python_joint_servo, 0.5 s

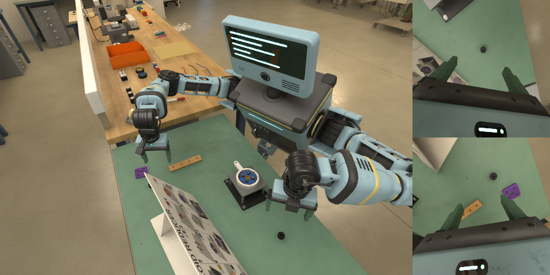R joints 142 34 -99 78 -74 95 0, 593 -219 143, 1 0 -100, 70 -71 0, 84. L joints 150 55 -97 110 111 -99 82, 459 276 165, -1 0 -100, -45 90 0, 102. Torso joints 337. Base. Camera 860 370 809, -50 -54 -68, -70 71 -5
right.servo_j([2.475, 0.587, -1.732, 1.369, -1.296, 1.656, -0.005])
right.gripper.move(0.084)
left.servo_j([2.610, 0.966, -1.701, 1.924, 1.931, -1.732, 1.431])
left.gripper.move(0.102)
torso.move(0.337)
base.move(0.000, 0.000, 0.000)

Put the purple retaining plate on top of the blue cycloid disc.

right.servo_j([2.331, 0.713, -1.756, 1.231, -1.407, 1.566, -0.575])
left.servo_j([2.601, 0.927, -1.735, 1.771, 1.889, -1.730, 1.306])
